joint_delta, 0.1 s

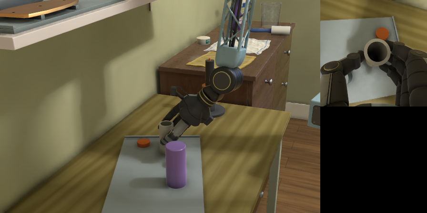R joints -29 37 12 134 28 -36 70, 577 357 71, 62 25 -74, 43 -90 5, 41, tips 0 -30 175, 30 27 177, 0 34 178, -30 26 177. Torso joints 528. Camera -156 1271 675, 59 -71 -39, -78 -63 -4

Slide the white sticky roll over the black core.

R499493499501503506498485t500509497i500497499m500487497r500498500
